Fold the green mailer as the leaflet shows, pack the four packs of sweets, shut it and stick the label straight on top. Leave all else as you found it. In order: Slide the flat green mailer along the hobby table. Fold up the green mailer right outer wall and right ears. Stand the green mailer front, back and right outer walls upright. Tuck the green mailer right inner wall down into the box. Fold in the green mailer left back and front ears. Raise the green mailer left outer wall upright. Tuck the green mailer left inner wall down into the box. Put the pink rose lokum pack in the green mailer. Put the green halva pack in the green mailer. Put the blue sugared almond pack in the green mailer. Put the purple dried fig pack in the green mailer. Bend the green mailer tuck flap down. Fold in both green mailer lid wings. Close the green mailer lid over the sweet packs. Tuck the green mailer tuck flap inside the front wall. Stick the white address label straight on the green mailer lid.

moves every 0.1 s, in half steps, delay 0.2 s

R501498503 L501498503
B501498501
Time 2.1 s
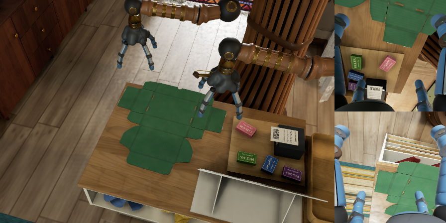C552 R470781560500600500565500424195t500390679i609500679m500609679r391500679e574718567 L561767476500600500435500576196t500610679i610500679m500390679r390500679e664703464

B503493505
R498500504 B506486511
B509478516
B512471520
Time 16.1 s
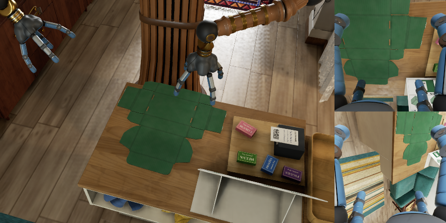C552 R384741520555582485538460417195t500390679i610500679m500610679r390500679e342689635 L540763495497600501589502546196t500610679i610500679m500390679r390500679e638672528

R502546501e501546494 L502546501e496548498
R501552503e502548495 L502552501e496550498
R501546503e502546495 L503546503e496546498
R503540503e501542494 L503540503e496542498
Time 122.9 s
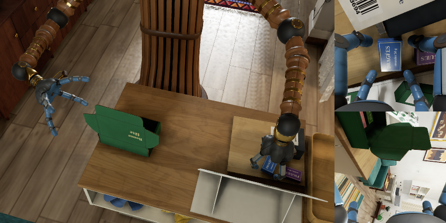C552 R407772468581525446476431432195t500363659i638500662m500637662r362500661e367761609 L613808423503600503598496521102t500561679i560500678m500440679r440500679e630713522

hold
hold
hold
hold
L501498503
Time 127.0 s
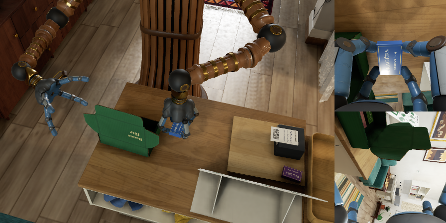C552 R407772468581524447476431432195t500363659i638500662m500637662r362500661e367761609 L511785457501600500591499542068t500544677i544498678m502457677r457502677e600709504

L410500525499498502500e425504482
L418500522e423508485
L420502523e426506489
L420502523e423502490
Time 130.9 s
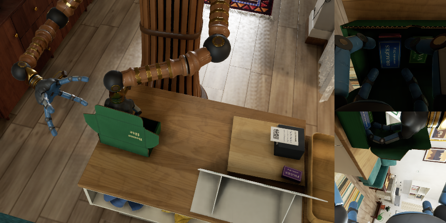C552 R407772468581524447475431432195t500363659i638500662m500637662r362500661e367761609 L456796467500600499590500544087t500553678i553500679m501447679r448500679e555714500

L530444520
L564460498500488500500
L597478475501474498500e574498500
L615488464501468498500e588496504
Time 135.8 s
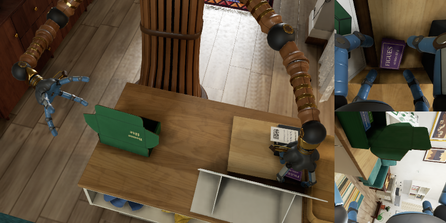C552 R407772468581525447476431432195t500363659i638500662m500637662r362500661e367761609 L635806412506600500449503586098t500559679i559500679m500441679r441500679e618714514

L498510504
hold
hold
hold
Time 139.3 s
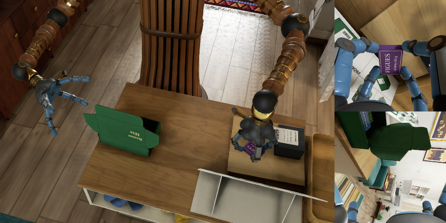C552 R407772468581524447476431432195t500363659i638500662m500637662r362500661e367761609 L584784431505600498510501599069t500546678i543498677m503458678r456502678e633709523

L371500548503546503500e459508473
L371502549503546503500e451508467
L371502549504546502500i492507497m491510496r512493495e444504464
L373500548504546502500e439504464
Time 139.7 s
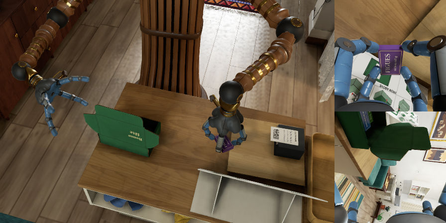C552 R407772468581524447476431432195t500363659i638500662m500637662r362500661e367761609 L555785441503600498544500590069t500546678i543498677m502458678r456502678e626710518

L373498548503544503500e435506464
L373500548501544503500t500492497i492507497r512492496e430504464
L375500549501546503500e424502464
L376500547501544503500e419504466
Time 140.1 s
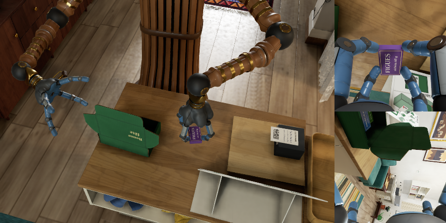C552 R407772468581524447476431432195t500363659i638500662m500637662r362500661e367761609 L527785451502600499572499570069t500546678i543499677m502458677r456502677e612710510

L380500543501538503500e415504469
L390502536501528503500e416500471
L400502528501516503500e417502476
L407504522502508501500t500493498i492508498m490510497r511492497e416508482
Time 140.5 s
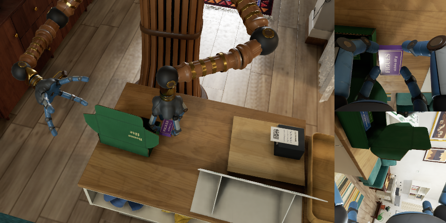C552 R407772468581524447476431432195t500363659i638500662m500637662r362500661e367761609 L500786460501600499588499547069t500545678i543499677m502457677r456501677e595710503

L413504518e419504486
L422512513499500502500i492509497r512491496
R504498502 L437524504
L459538495
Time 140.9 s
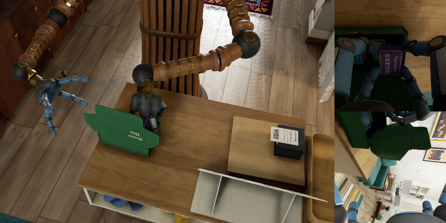C552 R407772468581524447475431432195t500363659i638500662m500637662r362500661e367761609 L480788463501600500590499544069t500546678i543499677m502457678r455501678e578711499

L482548487i495506498r512494496
L495548487i498500499r515497495
L501542494i498498499r515498495e485518504
L501534498m490510496e489512504
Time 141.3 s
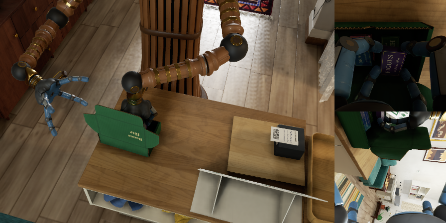C552 R407772468581524447475431432195t500363659i638500662m500637662r362500661e367761609 L474798461501600501590499544066t500543677i539504676m502458678r452498679e570716500

L503528499i499498500r516499495e489516504
L503522499e492512503
hold
Lt500497499i496498499m493510496
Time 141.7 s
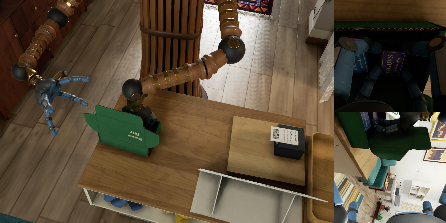C552 R407772468581524446475431432195t500363659i638500662m500637662r362500661e367761609 L474805460501600500590499544065t500543677i538502676m501458678r452499678e569719501

hold
Li497499499r516498495
Lt500498500i500501500m496505499r508499498
L501502503t500499500i502501500m500500501r500499500
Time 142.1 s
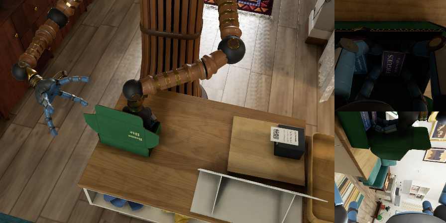C552 R407772468581524446475431432195t500363659i638500662m500637662r362500661e367761609 L474805460501600500590500544065t500544677i536500675m501459677r452500678e569718501

L501504503t500501500i503501500m500499500r499500500
L504506502i503501500m499498500r498500500
Lt500502500i503500501m499497500r498499500
L502498501t500503500i503500501m499497500r497499500
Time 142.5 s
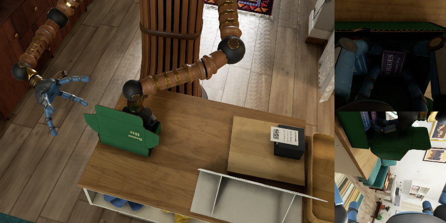C552 R407772468581524447475431432195t500363659i638500662m500637662r362500661e367761609 L474806460501600500590500544068t500545678i538501675m502457678r450500679e569719501

L501492503t500506500i510500502m498491500r495500500
L501486503t500506501i511499502m498491501
L504476502i510499502r499500500
L503462503t500502501r501500500
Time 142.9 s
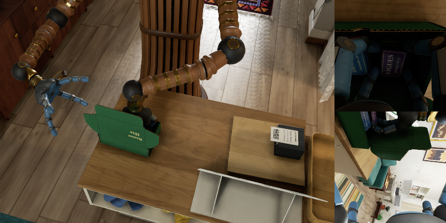C552 R407772468581524447475431432195t500363659i638500662m500637662r362500661e367761609 L474805460500600500590500544081t500550678i547501677m500450678r446500679e569719501

L506452507t500501500i503500501
L510446511t500501500i502500501
L518442514e518470493
L523440521
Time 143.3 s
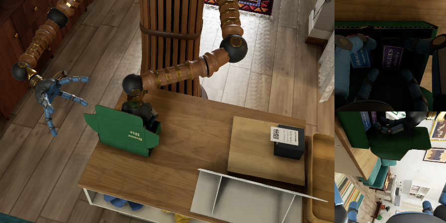C552 R407772468581524447475431432195t500363659i638500662m500637662r362500661e367761609 L475795461500600500590500544086t500553679i552500679m500447679r446500679e572715500

L519430526
L504416530
L494406532502500501500e498456490
L491404531503494503500e500454491
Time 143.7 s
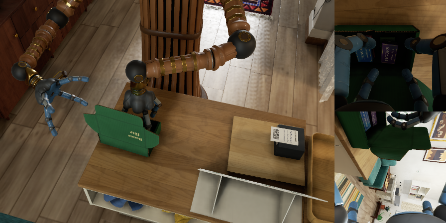C552 R407772468581524447475431432195t500363659i638500662m500637662r362500661e367761609 L478780466500600499590500544087t500553679i553500679m500447679r446500679e577708499

L494414519505480509500
L500436504509462515500
L506456492509450519500
L506468487510446522500
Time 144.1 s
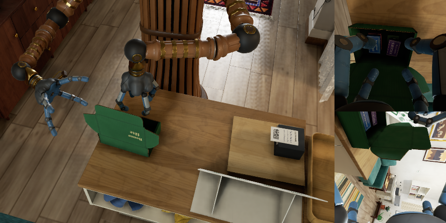C552 R407772468581524446475431432195t500363659i638500662m500637662r362500661e367761609 L476762470494600501582504557087t500553679i553500679m500447679r446500679e581702498

L506472487510444522500e536524512
L505472489507444523500e538522513
L505472489507446523500e537526515
L505474489507448523500e535530516
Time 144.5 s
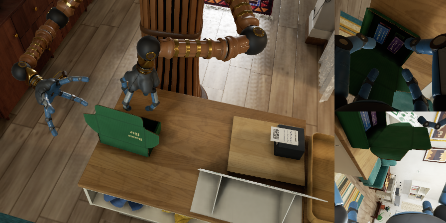C552 R407772468581524447476431432195t500363659i638500662m500637662r362500661e367761609 L476755467477597501550511586087t500553679i553500679m500447679r446500679e589707501

L505472489507446523500e532530517
L507472490507446523500e529532518
L505472489507446523500e527534519
L504474491507446523500e523532517
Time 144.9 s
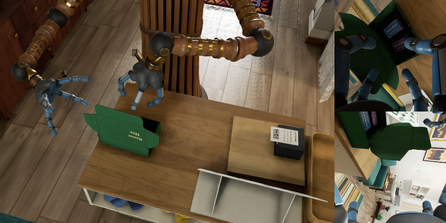C552 R407772468581524447475431432195t500363659i638500662m500637662r362500661e367761609 L476749464462592493509511599087t500553679i553500679m500447679r446500679e597713504

L505472489508446521500e521528516
L504472491508446521500e515530515
L498476479506454520500e502526510
L490482458504464515500e487514501
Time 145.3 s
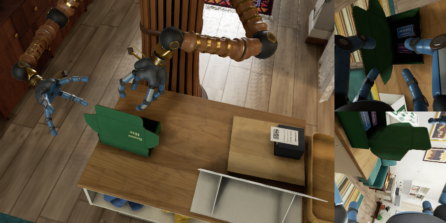C552 R407772468581524447475431432195t500363659i638500662m500637662r362500661e367761609 L476743461452586481466502594087t500553679i553500679m500447679r446500679e602719508

L482488442502478510500e472498490
L477494433e463488484
L482498448499498502500e467488485
L493498477
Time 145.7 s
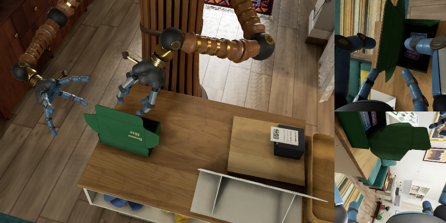C552 R407772468581524447475431432195t500363659i638500662m500637662r362500661e367761609 L472741449450583474450496586087t500553679i553500679m500447679r446500679e597719506

hold
hold
hold
hold
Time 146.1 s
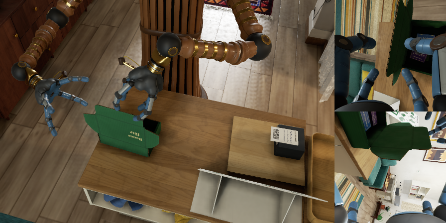C552 R407772468581524447475431432195t500363659i638500662m500637662r362500661e367761609 L471740446450582474449497586087t500553679i553500679m500447679r446500679e596718506

hold
L504500500
L505500498
hold
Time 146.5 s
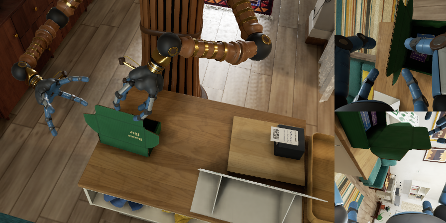C552 R407772468581524447475431432195t500363659i638500662m500637662r362500661e367761609 L471741445450582474450497586087t500553679i553500679m500447679r446500679e596719506

hold
Rt500502502i498500501m500498501r502500501 L498512505497500501500t500499500i498500500m500501500r501500500
Rt500508507i492500504m500491504r509500504 L490524507495500502500t500493500i493500500m500507500r507500500
Rt500512510i487500507m500487508r513500508 L488526503t500489500i488500500m500512500r511500500
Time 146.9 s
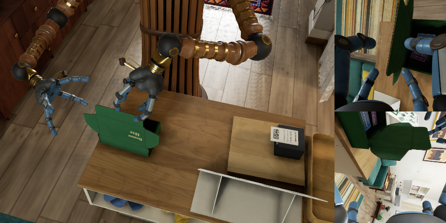C552 R407772468581524446475431432195t500364659i637500662m500637662r362500662e367761609 L471742445449582473450497586087t500553679i553500679m500447679r447500679e596720506

Rt500511509i488500507m500487508r513500508 L489522500t500489500i488500500m500512500r511500500
Rt500510508i490500507m500488509r511500508 L489522495i498500500m500507500
Rt500509506i489500507m500488508r511500507 L490518493t500497499i495500498m500505498r505500498
Rt500509506i488500508m500488508r513500508 L495510498t500499500i497500500m500502500r501500500
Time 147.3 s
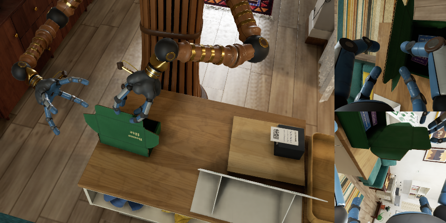C552 R407772468581524446475431432195t500377671i624500670m500622671r377500671e367761609 L468748445449581472450498586062t500541679i541500679m500459679r458500679e593723507

Rt500509505i488500507m500486505r513500506 Li499500500m500501500
Rt500508504i488500504m500486502r512500503 Lt500497499i496500499m500505499r504500499
Rt500507503i488500502m500488501r511500502 Lt500499500i498500500m500501500r501500500
Rt500506501i489500501m500489500r511500501 Li499500500
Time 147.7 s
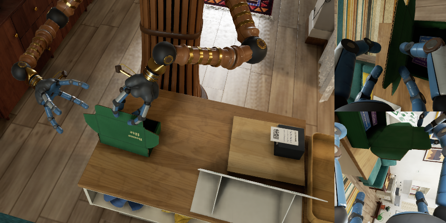C552 R407772468581524447475431432195t500389678i610500678m500605679r392500678e367761609 L467749444449581472450498586058t500539678i539500678m500461678r460500678e593724507

Rt500506500i488500500m500488500r513500500 Lt500497500i495500499m500504499r504500499
Rt500507500i489500500m500489500r511500500 Lt500499501i500500501m500500501r500500501
Rt500510500i489500500m500489500r511500500 L504496502t500499500i499500500m500501500r501500500
Rt500510500i489500500m500488500r512500500 Lt500496498i494500498m500506498r506500498
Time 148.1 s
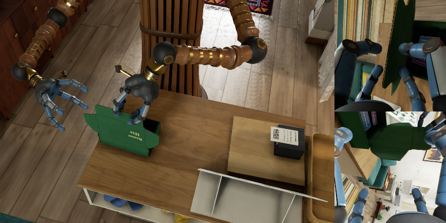C552 R407772468581524447475431432173t500398679i594500679m500590679r408500679e367761609 L467749444449581472450498586053t500537678i535500678m500464678r463500678e593724507

Rt500510500i489500500m500488500r512500500 Lt500501500i501500500m500499500r501500500
Rt500509500i489500500m500488500r511500500 Lt500501501m500498501r500500501
Rt500510500i489500500m500488500r512500500
Rt500510500i488500500m500488500r512500500 Lt500496501i497500501m500503501r503500501
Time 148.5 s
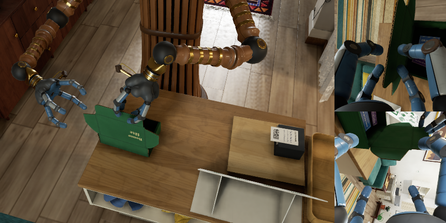C552 R407772468581524447475431432146t500411679i581500679m500576679r421500679e367761609 L467749444449581472450498586053t500537678i535500678m500465678r464500678e593724507

Rt500510500i488500500m500488500r512500500 Lt500495500
Rt500510500i488500500m500488500r512500500 Lt500495500m500505500r505500500
Rt500510500i488500500m500488500r512500500 Lt500494500i495500500m500505500r505500500
Rt500510500i488500500m500488500r512500500 Lt500495500i495500500m500505500r505500500
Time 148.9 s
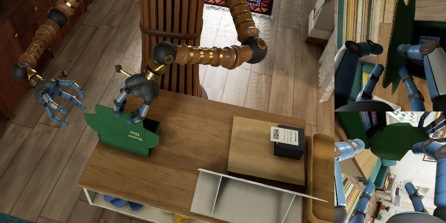C552 R407772468581524447475431432119t500424679i566500679m500562679r435500679e367761609 L467749444449581472450498586046t500532679i533500679m500467679r467500679e593724507

Rt500511500i488500500m500488500r512500500 Lt500495500i495500500m500505500r505500500
Rt500512500i487500500m500488500r513500500 Lt500495500i495500500m500505500r505500500
Rt500512500i487500500m500487500r513500500 Lt500495500i495500500m500505500r505500500
Rt500513500i487500500m500487500r513500500 Lt500495500i494500500m500505500r505500500
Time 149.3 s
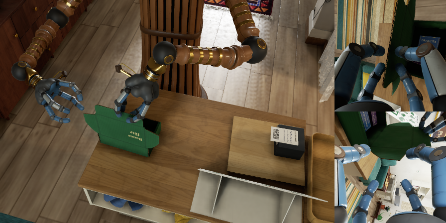C552 R407772468581524447475431432090t500438679i552500679m500547679r450500679e367761609 L467749444449581472450498586033t500526679i528500679m500473679r473500679e593724507

Rt500513500i487500500m500489500r513500500 Lt500495500i494500500m500506500r505500500
Rt500513500i488500500m500494500r506500500 Lt500495500i494500500m500506500r505500500
Rt500513500i494500500m500496500r506500500 Lt500494500i494500500m500506500r506500500
Rt500513500i496500500 Lt500494500i494500500m500506500r506500500
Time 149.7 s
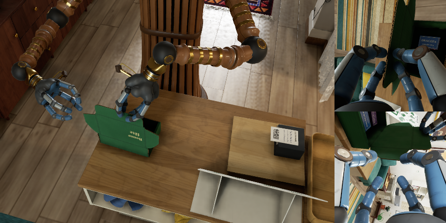C552 R407772468581524447475431432060t500454679i536500679m500534679r464500679e367761609 L467749444449581472450498586021t500519679i521500679m500479679r478500679e593724507

Rt500502499i494500498m500495498r506500498 Lt500494499i494500499m500506499r506500499
Rt500504497i490500496m500491496r510500496 Li493500499m500506499r506500499
Rt500502499i498500499m500499499r501500499 Lt500500499i498500499m500501499r503500500
Rt500507499i497500499m500497499r503500499 Lt500496498i493501496m500507496r506500497
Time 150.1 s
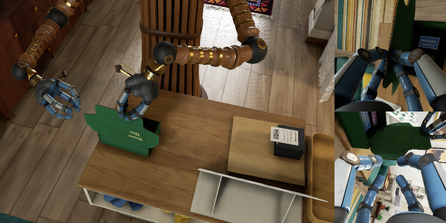C552 R407772468581524446475431432046t500464678i529500678m500529678r471500678e367761609 L467749444449581472450498586011t500514679i516500680m500484680r484500679e593724507

Rt500508498i494500497m500493497r507500497 Lt500492495i487501492m499513492r511499493
Rt500509497i489500495m500489495r511500495 Lt500489494i483501490m499516491r515499491
Rt500498502i506500503m500506503r494500503 Li485501491r513498492
Ri510500504 L505500509491504500500e511504505
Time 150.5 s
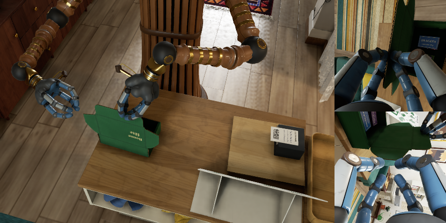C552 R407772468581524447475431432029t500473676i522500674m500522674r478500674e367761609 L467749444449581472450498586007t500512678i514499679m501486678r487501678e592724507

L511504520479514504500i486502492r512497493e530518516
Rr496500501 L514508528471518507500m498514492e542536528
Rt500499500m500502500 L515514526468516508500e541546536
L512518523466512507500e538552541
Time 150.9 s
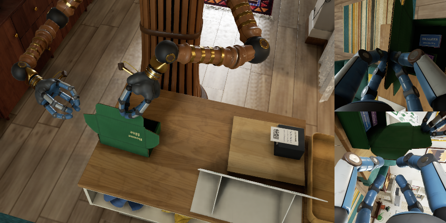C552 R407772468581524447475431432043t500468679i531500678m500531679r469500679e367761609 L468750447445576466457509590005t500511678i514499678m501487678r487502678e599727510

L511522520464508508500t500492496i485504492r512495493e534558546
L510526517462506507500
L507530514462506507500i485505491m498512493r511498493
L508532512463504505500
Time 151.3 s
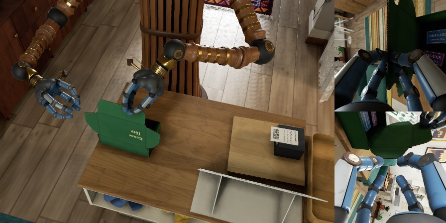C552 R407772468581524447475431432045t500468679i532500679m500532679r468500679e367761609 L470752452438562452462531587003t500510677i514498679m501488677r488502677e607739520

L508536512463504505500i486506492
L506536511463504505500m497511494e513566563
L507534510463502503500t500492495e508562565
L506532507463502503500m497510495e499566570
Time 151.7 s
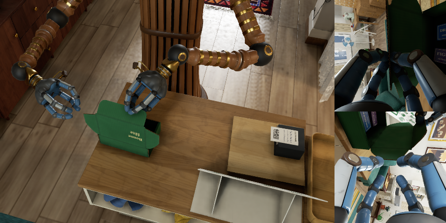C552 R407772468581524447475431432045t500468679i532500679m500532679r468500679e367761609 L470757454434544439464553577003t500511678i513499678m501488677r488501677e611753533

L503534503462500503500e490570577
L502536501462498503500e480572579
L502536501463498503500
L501538498463496503500
